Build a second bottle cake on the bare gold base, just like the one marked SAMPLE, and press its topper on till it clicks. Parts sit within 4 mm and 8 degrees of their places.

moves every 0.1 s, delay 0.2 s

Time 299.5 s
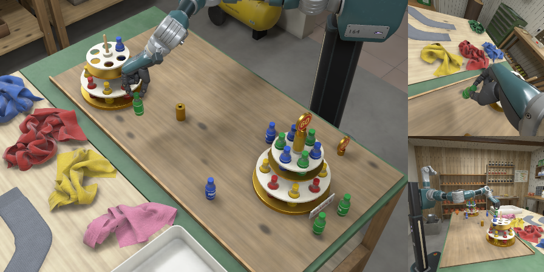C548 R445747524499599483400500509005t515534624i516562625m507545566r490541558l479541553e503710609

R482470543500498500500e506495522
R482469542501498500500e507496520
R482468542500498500500e505496515
R483467542500498501500t501506499r499501500e504497512
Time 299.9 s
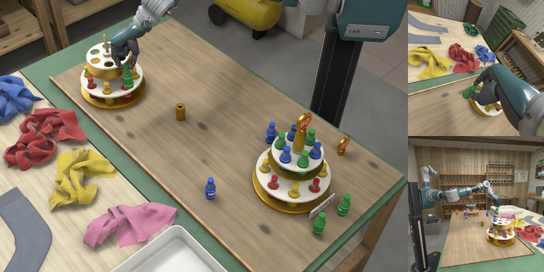C548 R437735542499598483400500506005t515534624i516562625m507545566r490541558l479541553e505707620

R483467541500498501500
R483466541500498500500
R483468541500498500500
R483471542500498500500
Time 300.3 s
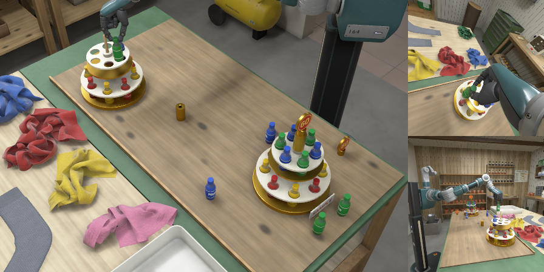C548 R429721559500598482400500503005t515534625i516562625m507545566r490542558l478541553e507706624

R482477543500498500500e499498495
R483487542500498500500e499500496
R485506536500498501500e500502504
R488522529e503505512
